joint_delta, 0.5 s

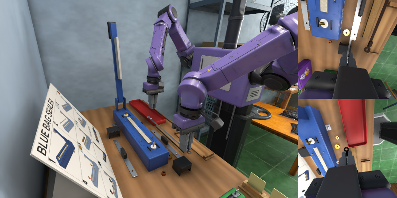R joints 148 8 31 116 -21 -51 152, 426 -100 918, 1 0 -100, -100 0 -1, 7. L joints 139 29 28 111 -37 -60 -28, 469 196 895, -1 0 -100, -100 -1 1, 7. Torso joints 705. Base. Camera 788 493 1231, -46 -81 -37, -87 49 3

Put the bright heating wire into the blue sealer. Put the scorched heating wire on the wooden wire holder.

R480300586531521659596493 L395349603266623404509493 B500500500
